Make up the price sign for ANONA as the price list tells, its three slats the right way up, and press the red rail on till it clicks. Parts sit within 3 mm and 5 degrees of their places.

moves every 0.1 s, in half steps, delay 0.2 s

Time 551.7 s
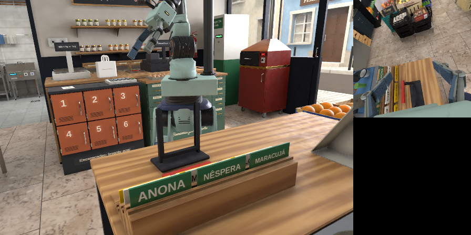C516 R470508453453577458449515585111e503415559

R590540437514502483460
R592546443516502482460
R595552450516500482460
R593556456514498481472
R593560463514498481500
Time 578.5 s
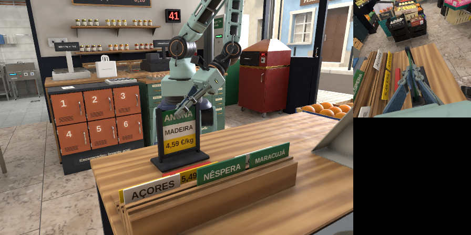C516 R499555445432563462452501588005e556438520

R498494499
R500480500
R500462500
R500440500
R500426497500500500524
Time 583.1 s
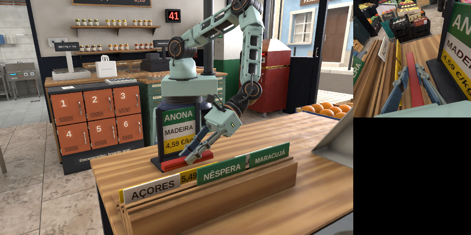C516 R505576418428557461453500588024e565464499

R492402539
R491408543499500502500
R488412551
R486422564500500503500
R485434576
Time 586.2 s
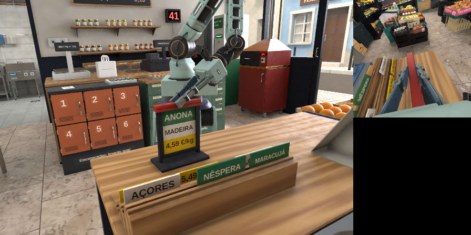C516 R499545445428556459451501587024e554434526

R500498500501500498522
hold
R500500500
R501500498
R504488501
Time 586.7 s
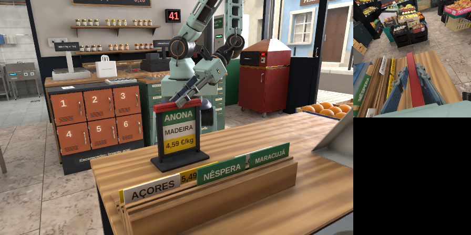C516 R499544445429557459451501587032e553434526

R508472506
R518454513
R529440518
R541440522
R544448524
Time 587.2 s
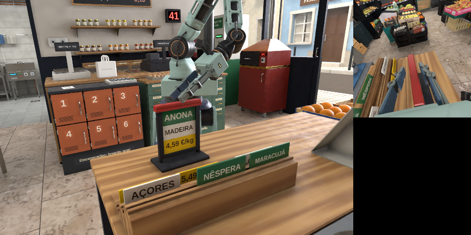C516 R502537447429558459451501587046e546427532

R538462522
R526476516
R513488507
hold
hold
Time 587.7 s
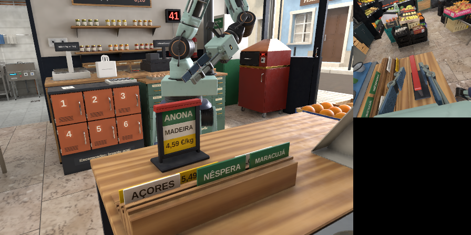C516 R511526452429558459451501587046e539423538

hold
hold
hold
hold
hold
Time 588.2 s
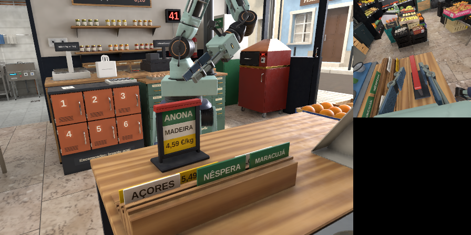C516 R512526452429557460451501587046e539423538

hold
hold
hold
hold
hold
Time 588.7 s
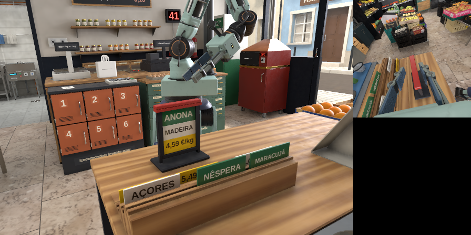C516 R511526452429557460451501587046e539423538

done
